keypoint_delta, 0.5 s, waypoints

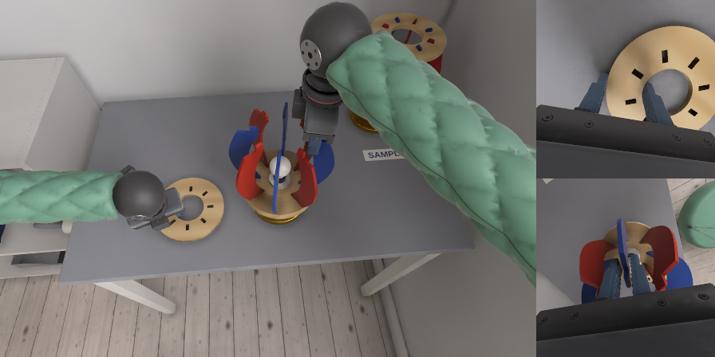R 84 449 339, 0 100 0, -14 0 -99, 15. L -249 683 292, -10 97 22, 91 0 42, 50. Base. Camera 697, 0 86 51, 100 0 0

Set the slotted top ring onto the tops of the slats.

R500498499500501500500501500 L500500499491499495509499504 B500500500
